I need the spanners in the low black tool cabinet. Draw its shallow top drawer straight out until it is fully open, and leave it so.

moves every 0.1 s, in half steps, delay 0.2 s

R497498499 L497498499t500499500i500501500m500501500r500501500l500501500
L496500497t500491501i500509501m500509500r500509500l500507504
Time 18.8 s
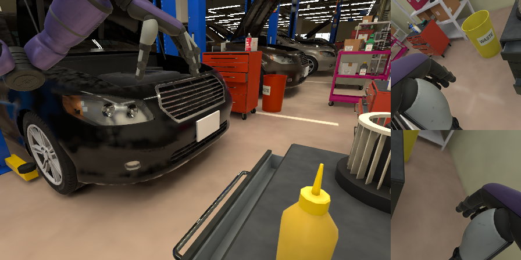C522 R571555150500600500596500529168t526482716i537682718m507683719r478684713l451681680e440543109 L478523443500600500404500472168t526518716i537318718m507317719r478316713l451319680e344516443

L498504492499502498500t500488501i500514501m500512500r500512500l500508504
L499510483500504496500t500485501i500514500m500512500r500512500
L502516475499504494500t500487500i500511500m500512500r500512500l501507504
L502520466498506492500t500487500i500512500m500512500r500512500l500509504
L502526457498510490500t500487500i500513500m500512500r500512500l500511504
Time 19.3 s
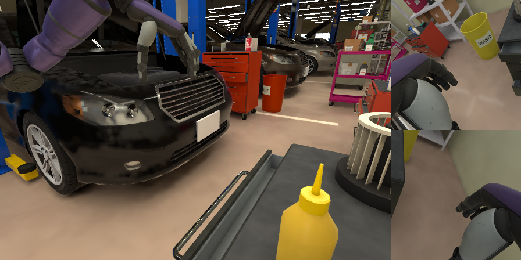C522 R571555150500600500596500529168t526482716i537682718m507683719r478684713l451681680e441543109 L478525439502600500404502474141t526501718i537335719m507332719r478331713l452332686e342519441

L500532453499510487500t500487500i500512500m500512500r500512500l500508503
L501534451498512486500t500488500i500512500m500512500r500512500l500511502
L501534451495512485500t500490500i500512500m500512500r500512500l499509500
L500536449495514485500t500490500i500512500m500512500r500512500l499507499
L500536449497514484500t500490500i500512500m500512500r500512500
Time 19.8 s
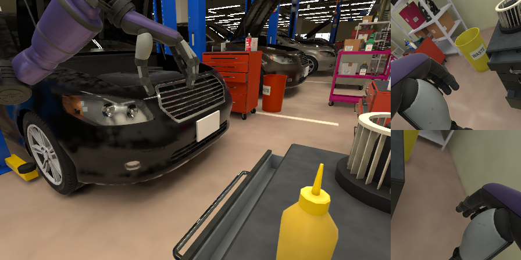C522 R571555150500600500596501529168t526482716i537682718m507683719r478684713l451681680e441543109 L480533426515599497402514484102t526482718i537356719m507352719r478351713l453352693e332529433

L500538449497514484500t500490500i500511500m500512500r500512500l499506499
L501536451494514483500t500491500i500505500m500510500r500505500l500511500e479546450
L501536451494514483500t500498500i500503500m500505500r500505500e481544449
L501538451494514483500t500498500m500503500r500504500l500504500e480538452
L501538451496514482500t500501500m500501500l500501500e480532457
